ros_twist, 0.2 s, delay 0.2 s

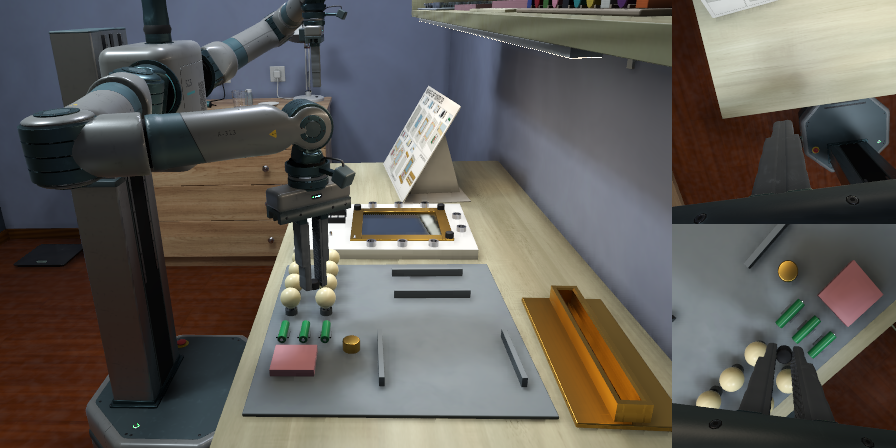R 464 -571 92, 0 -1 -100, -81 -59 0, 18. L 403 338 302, 0 0 -100, 0 -100 0, 0. Base. Camera 557 -1406 512, -6 93 -36, 100 5 -3

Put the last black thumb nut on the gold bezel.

right_twist: {linear: {x: 0.047, y: 0.238, z: -0.001}, angular: {x: 0.01, y: -0.04, z: 1.20}}
right_gripper: {position: 0.009}
left_twist: {linear: {x: 0.000, y: 0.000, z: 0.000}, angular: {x: 0.00, y: 0.00, z: 0.00}}
left_gripper: {position: 0.000}
cmd_vel: {linear: {x: 0.000, y: 0.000}, angular: {z: 0.00}}
